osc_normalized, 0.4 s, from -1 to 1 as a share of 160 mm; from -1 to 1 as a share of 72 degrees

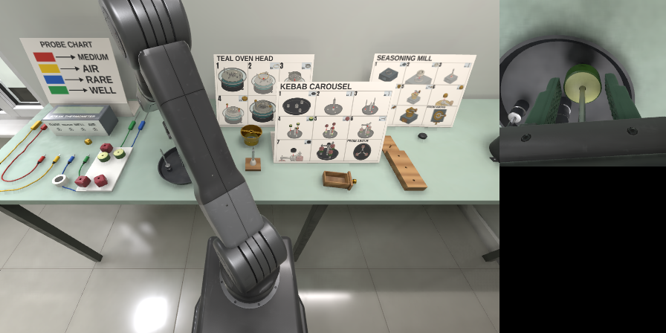R 516 249 915, -1 0 -100, 51 -86 -1, 48. Base. Head 0 50. Camera -91 2 1506, 64 0 -77, 0 -100 0

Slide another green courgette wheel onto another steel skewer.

[-0.003, 0.033, 0.389, 0.000, -0.001, -0.014, 0.13, 0.000, 0.000, 0.000, 0.000, 0.000]
